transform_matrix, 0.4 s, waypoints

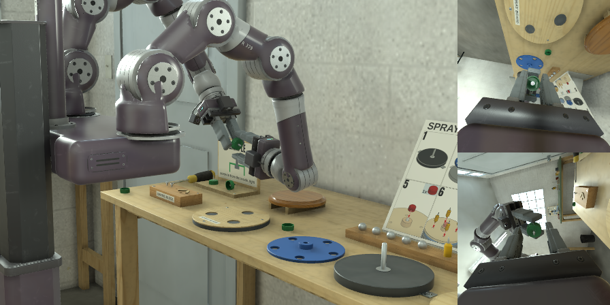R 418 -1 201, 0 99 17, 1 17 -99, 48. L 418 30 203, 0 -64 -77, 100 0 -1, 29. Base. Camera -524 -1240 447, 58 80 -17, 81 -59 1
right matrix: 1.000 0.005 -0.002 0.418 0.001 0.172 0.985 -0.001 0.005 -0.985 0.172 0.201; gripper: 0.048
left matrix: -0.008 1.000 -0.004 0.418 0.768 0.003 -0.640 0.030 -0.640 -0.008 -0.768 0.203; gripper: 0.029
base: 0.000 0.000 0.000

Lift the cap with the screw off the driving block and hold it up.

right matrix: 1.000 0.005 -0.002 0.418 0.001 0.172 0.985 -0.002 0.006 -0.985 0.172 0.200; gripper: 0.022
left gripper: 0.023
